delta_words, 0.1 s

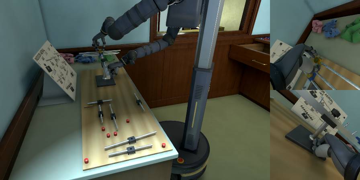R -178 507 1151, -34 93 -11, -90 -36 -25, 0, tips 34 67 99, 20 42 63, 5 40 64, -10 37 58, -22 37 54. L -264 347 1328, 0 100 0, 94 0 -33, 35, tips 15 -22 124, 24 -72 125, 6 -71 125, -10 -40 66, -21 -39 59. Base. Camera 1298, 0 46 89, 100 1 0

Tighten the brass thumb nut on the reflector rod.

R right 2 down 15 away 5 tipaway 1 tipright 1t498491508i500499501m500500500r500500500l500500501 L left 2 down 1 away 1 tipaway 0t500500500i500500500m500499500r500500499l500500500 B500500500
